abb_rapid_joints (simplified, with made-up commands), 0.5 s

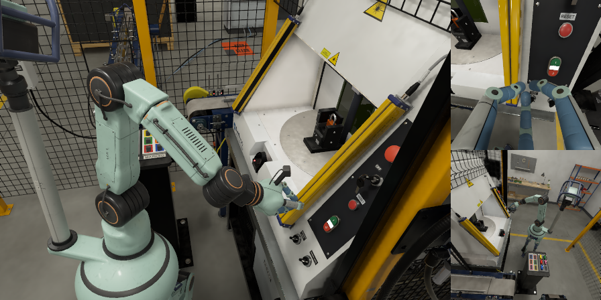R joints 108 1 125 83 47 16, 6 -503 290, 45 -70 -55, -87 -22 -43, 9, tips 0 -10 147, 13 7 147, -12 7 147. Torso joints 235. Base. Camera -564 -414 929, 75 14 -64, 20 -98 2
MoveAbsJ [108.3,0.6,125.3,83.1,47.3,15.7], v10, fine, tool0;
g_MoveTo 9.2;
Set_thumb [0.0,-9.5,147.1];
Set_index [12.8,7.4,146.8];
Set_middle [-11.8,6.6,146.9];
Set_torso [234.8];
Set_base [0.0,0.0,0.0];

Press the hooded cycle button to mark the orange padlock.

MoveAbsJ [101.6,-3.0,122.7,58.5,45.3,27.8], v200, fine, tool0;
g_MoveTo 0.0;
Set_thumb [0.0,-4.2,146.8];
Set_index [5.1,3.2,146.4];
Set_middle [-4.4,2.2,146.7];
Set_base [0.0,-0.2,0.0];
